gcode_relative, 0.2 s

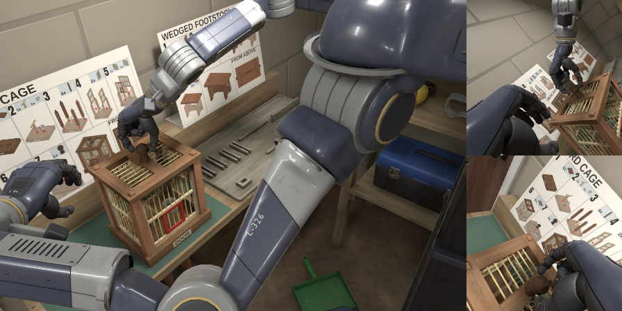R 549 147 266, 4 0 -100, 96 27 4, 17, tips 9 25 124, 22 70 125, 7 45 70, -10 42 62, -22 41 56. L 518 356 307, 25 -51 -82, -36 73 -57, 34, tips 15 -22 124, 21 -71 126, 4 -71 126, -13 -72 122, -28 -74 109. Base. Camera -2 604 751, 44 -66 -61, -85 -52 -5

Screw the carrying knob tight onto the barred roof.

T1 G91 G1 X0.0 Y0.0 Z0.0 A0.0 B0.0 C0.0 S6.1
T1 M100 (thumb) -2.4 5.2 0.2
T1 M100 (index) 3.6 -5.3 0.2
T2 G91 G1 X0.0 Y0.0 Z0.0 A0.0 B0.0 C0.0 S34.9
